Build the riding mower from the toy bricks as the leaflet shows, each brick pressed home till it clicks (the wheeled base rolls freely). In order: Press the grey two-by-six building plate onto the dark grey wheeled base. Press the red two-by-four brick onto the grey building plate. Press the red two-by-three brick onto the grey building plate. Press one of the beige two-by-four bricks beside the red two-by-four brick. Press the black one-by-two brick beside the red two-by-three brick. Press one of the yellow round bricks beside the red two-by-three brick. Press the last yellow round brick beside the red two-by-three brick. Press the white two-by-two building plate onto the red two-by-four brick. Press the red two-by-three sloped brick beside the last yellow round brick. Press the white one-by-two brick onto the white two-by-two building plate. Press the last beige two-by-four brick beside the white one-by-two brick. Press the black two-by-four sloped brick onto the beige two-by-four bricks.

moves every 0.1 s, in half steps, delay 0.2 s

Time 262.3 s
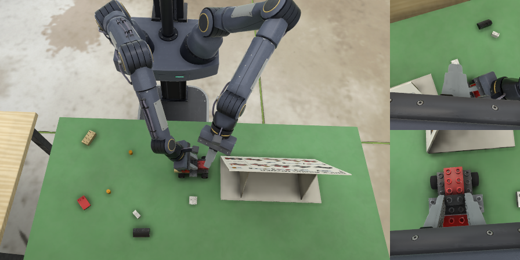C564 R506790350552586499499500400030e456682401 L514733328474581448410500544000e565656422

hold
hold
hold
hold
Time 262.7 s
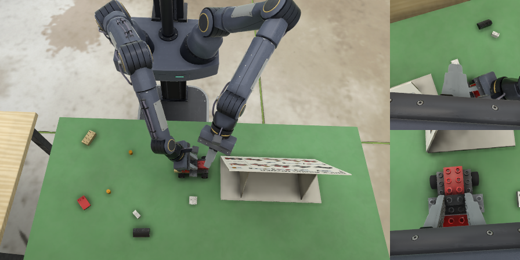C564 R506790350552586499499500400030e456683401 L514733328474581448410500544000e565656422

R499506501501500501500
R497510503
R497510503500500503500
hold
R497504503
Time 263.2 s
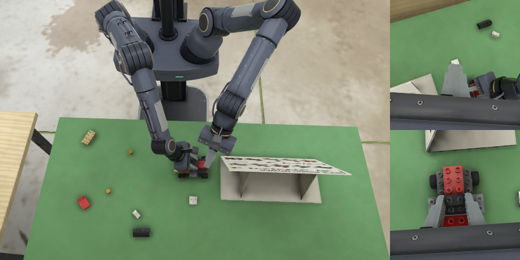C564 R506791350551586500499500400030e456684400 L514733328474581448410500544000e565656422

R497500503500500500500
hold
hold
hold
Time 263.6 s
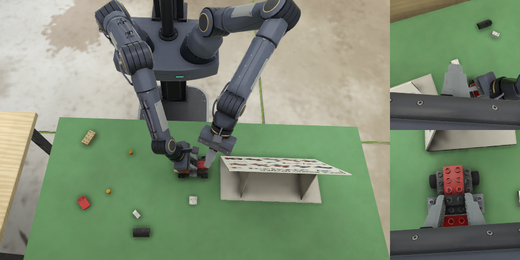C564 R506791350551586499499500400030e457683400 L514733328474581448410500544000e565656422

hold
hold
R500498503500500500512
hold
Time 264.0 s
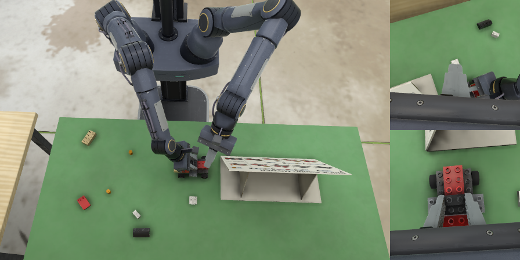C564 R506791350551586499499500400030e457683400 L514733328474581448410500544000e565656422

hold
hold
hold
hold
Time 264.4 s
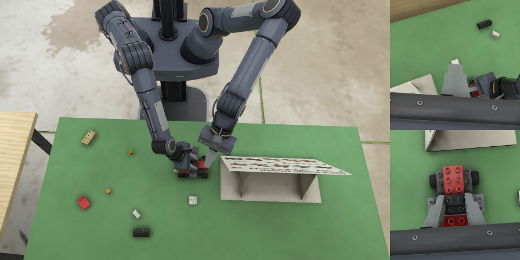C564 R506791350551586499499500400030e457683401 L514733328474581448410500544000e565656422

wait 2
R496470501500502500500
R491440502499506499500
R474420507499518499500
R450422513500530500500
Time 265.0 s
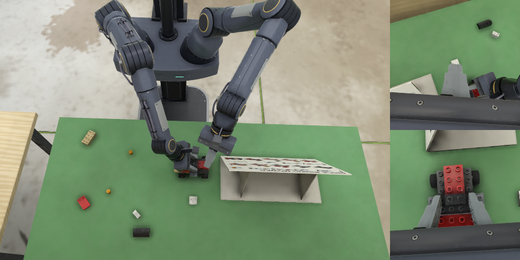C564 R506789350551586499498500400042e457682401 L514733328474581448410500544000e565656422

R426438519500536500500e462420535
R406464524500538500500e449434528
R397488529501538499500e436450516
R395502531500538497497
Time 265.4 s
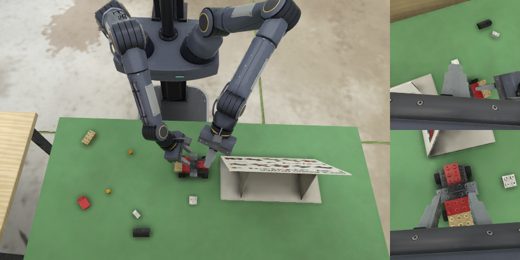C564 R497774352550586489480499402042e451665408 L514733328474581448410500544000e565656422

R395512531500538500500
R400514527500536500500
R417514525500528500500
R437512517500522500500
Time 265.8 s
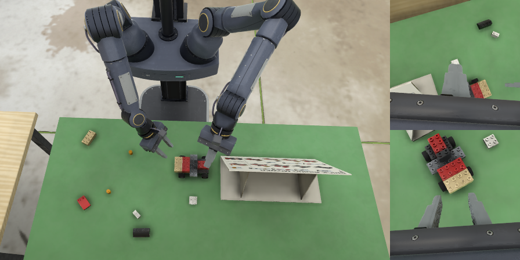C564 R478773357547585477457500410041e434657410 L514733328474581448410500544000e566656422

R451510515500518500500e424510497
R451510515500518500500e424512499
R445512520500518500500e477500505
R440516523500520500500e532488506
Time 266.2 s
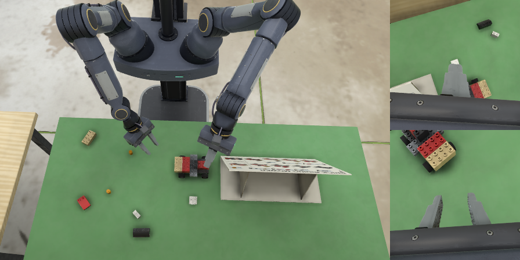C564 R461777361541585468439500421039e416657409 L514733328474581448410500544000e565656422

R437516520497524500500e548490502
R427526521499530499500e540504493
R417538522500534500500e533520480
R427548518499532501500
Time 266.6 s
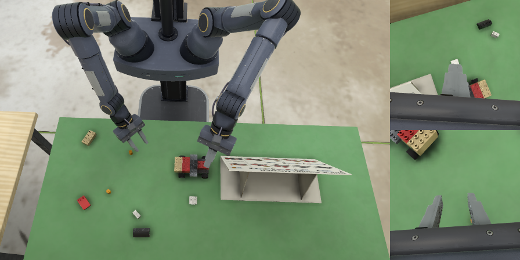C564 R449780365536585462428500431039e417656410 L514733328474581448410500544000e565656422

R454552512499526501500
R478540506500516500500
hold
R497502503
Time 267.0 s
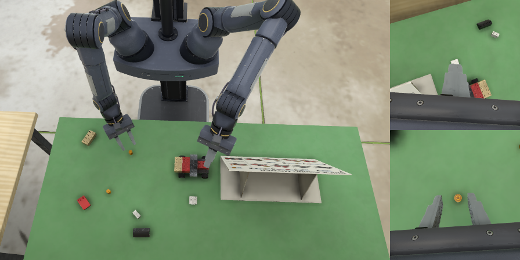C564 R435789369527585455414500448039e424662405 L514733328474581448410500544000e565656422

hold
hold
R503510497
R506526495500502500500
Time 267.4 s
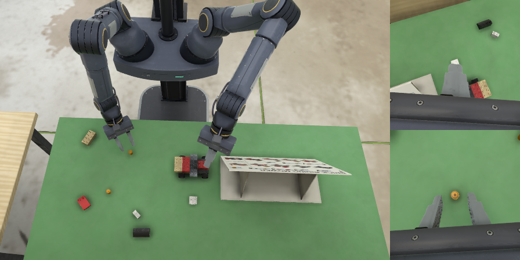C564 R434791369526585454413500451039e425664403 L514733328474581448410500544000e565656422

R506534495
R502534496
R500528500
R499522501
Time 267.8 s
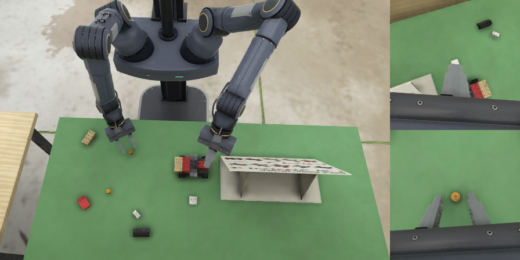C564 R435796368526585454412500452039e427668401 L514733328474581448410500544000e565656422

R499512501
hold
R500500503
R500500503500500500461
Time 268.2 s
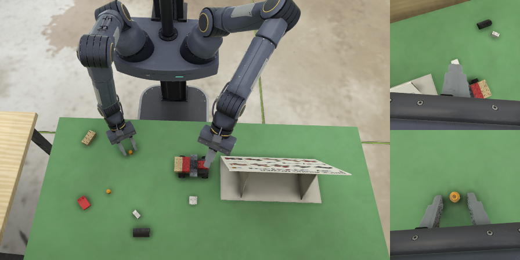C564 R435801367525585454412500452039e429673398 L514733328474581448410500544000e565656422

hold
hold
hold
hold
hold
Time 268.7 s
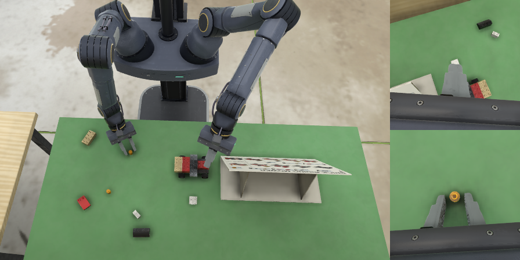C564 R435801367525585454412500452022e429674398 L514733328474581448410500544000e565656422

hold
hold
R508470500
R523444498497502500500
R550436495499510501500
